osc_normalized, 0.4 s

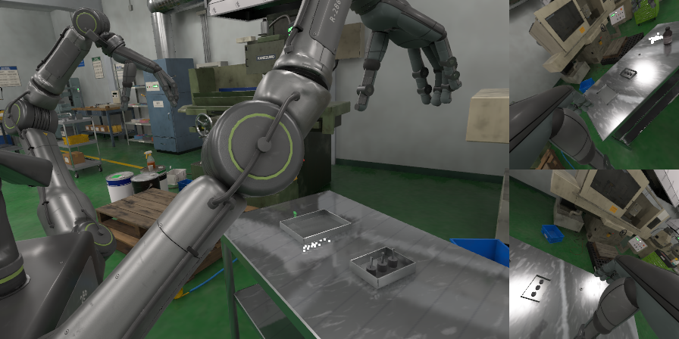R 710 -10 1257, 0 0 -100, 100 0 0, 114, tips 18 -13 147, 25 124 148, 5 125 149, -15 125 145, -33 123 122. L 269 479 1256, 0 0 -100, -100 0 0, 114, tips 18 13 147, 25 -124 148, 5 -124 149, -15 -125 145, -33 -123 122. Camera 338 -490 1310, 22 93 -28, 97 -25 -7

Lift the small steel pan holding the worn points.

[-0.005, -0.001, 0.233, 0.000, 0.000, 0.000, -1.00, 0.000, 0.000, 0.000, 0.000, 0.000, 0.000, 0.000, 0.000, 0.000, 0.000, 0.000, 0.000, 0.000, 0.000, 0.000, 0.002, 0.002, 0.228, 0.000, 0.000, 0.000, -1.00, 0.000, 0.000, 0.000, 0.000, 0.000, 0.000, 0.000, 0.000, 0.000, 0.000, 0.000, 0.000, 0.000, 0.000, 0.000]
